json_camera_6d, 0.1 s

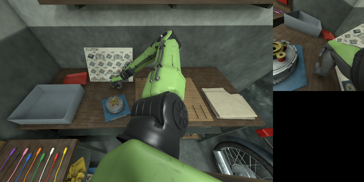R -171 -24 755, -14 71 69, -96 -27 7, 12, tips 17 28 107, 17 66 108, 7 43 74, -10 40 66. Base. Head -66 52. Camera 654, 0 -61 -79
{"arm": {"position": [-0.171, -0.024, 0.755], "rotation": [-0.238, 0.653, -0.719, -0.960, -0.268, 0.074], "gripper": 0.012, "thumb": [0.017, 0.028, 0.107], "index": [0.017, 0.066, 0.108], "middle": [0.007, 0.043, 0.074], "ring": [-0.010, 0.040, 0.066]}, "base": [0.000, 0.000, 0.000], "head": [-1.153, 0.909]}

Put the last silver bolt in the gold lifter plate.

{"arm": {"position": [-0.128, -0.038, 0.785], "rotation": [-0.198, 0.644, -0.739, -0.972, -0.225, 0.065], "gripper": 0.012, "thumb": [0.017, 0.028, 0.107], "index": [0.017, 0.066, 0.108], "middle": [0.007, 0.044, 0.074], "ring": [-0.010, 0.040, 0.066]}, "base": [0.000, 0.000, 0.000], "head": [-1.152, 0.909]}
